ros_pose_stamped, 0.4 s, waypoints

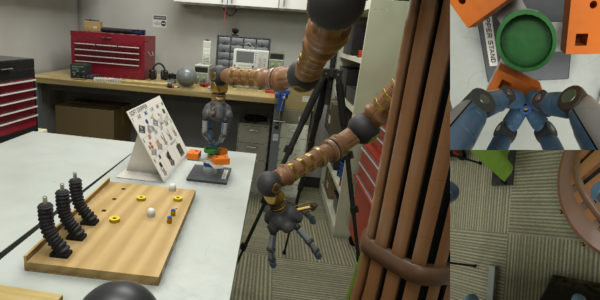R 360 16 620, 5 -52 -85, -13 84 -52, 195, tips 0 -110 179, 109 0 179, 0 109 179, -109 0 179. L 822 93 860, 1 -1 -100, -9 100 -1, 8, tips 0 14 178, 12 0 179, -1 -13 179, -14 0 179. Base. Camera -601 907 1311, 82 -50 -28, -50 -86 7
right_pose: {position: {x: 0.3602, y: 0.0162, z: 0.6200}, orientation: {x: -0.070, y: 0.960, z: -0.270, w: 0.005}}
right_gripper: {position: 0.1954}
right_thumb: {thumb_x: 0.0000, thumb_y: -0.1096, thumb_z: 0.1789}
right_index: {index_x: 0.1094, index_y: 0.0000, index_z: 0.1790}
right_middle: {middle_x: 0.0000, middle_y: 0.1094, middle_z: 0.1790}
right_ring: {ring_x: -0.1094, ring_y: 0.0000, ring_z: 0.1790}
left_pose: {position: {x: 0.8224, y: 0.0933, z: 0.8600}, orientation: {x: -0.046, y: 0.999, z: -0.003, w: 0.002}}
left_gripper: {position: 0.0075}
left_thumb: {thumb_x: 0.0000, thumb_y: 0.0138, thumb_z: 0.1783}
left_index: {index_x: 0.0125, index_y: 0.0001, index_z: 0.1786}
left_middle: {middle_x: -0.0008, middle_y: -0.0133, middle_z: 0.1786}
left_ring: {ring_x: -0.0145, ring_y: 0.0002, ring_z: 0.1791}
base: {forward: 0.0000, left: 0.0000, turn_left: 0.000}

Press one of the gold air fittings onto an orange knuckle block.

right_pose: {position: {x: 0.3605, y: 0.0161, z: 0.6198}, orientation: {x: -0.067, y: 0.961, z: -0.269, w: 0.002}}
left_pose: {position: {x: 0.8207, y: 0.0933, z: 0.8486}, orientation: {x: -0.046, y: 0.999, z: -0.003, w: 0.000}}
left_gripper: {position: 0.0000}
left_thumb: {thumb_x: -0.0020, thumb_y: 0.0018, thumb_z: 0.1714}
left_index: {index_x: -0.0061, index_y: -0.0002, index_z: 0.1669}
left_middle: {middle_x: -0.0002, middle_y: 0.0061, middle_z: 0.1670}
left_ring: {ring_x: 0.0065, ring_y: 0.0009, ring_z: 0.1662}
base: {forward: 0.0002, left: 0.0004, turn_left: 0.000}
